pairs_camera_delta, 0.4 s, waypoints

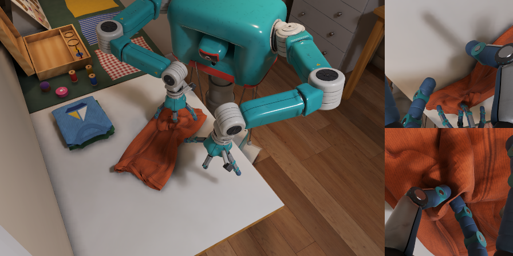R -64 -40 1260, -2 65 76, -4 76 -65, 2, tips 0 -6 123, 75 0 122, 0 9 125, -75 0 122. L 59 96 1037, -18 56 81, -51 65 -56, 50, tips 0 32 124, 96 0 108, 0 -31 123, -96 0 108. Base. Camera 982, 0 -65 -76

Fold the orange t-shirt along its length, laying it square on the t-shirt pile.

R: position x=-11 y=+6 z=+14 rotation rx=+0.0 ry=+0.0 rz=+0.0 grip=-2 thumb thumb_x=+0 thumb_y=+8 thumb_z=-5 index index_x=+0 index_y=+0 index_z=+0 middle middle_x=+0 middle_y=-15 middle_z=-8 ring ring_x=-1 ring_y=+0 ring_z=+0 | L: position x=+0 y=+0 z=+0 thumb thumb_x=+0 thumb_y=+0 thumb_z=-1 index index_x=+0 index_y=+0 index_z=+0 middle middle_x=+0 middle_y=+0 middle_z=+0 ring ring_x=-1 ring_y=+0 ring_z=+0 | base forward=+0 left=+0 turn_left=+0.0
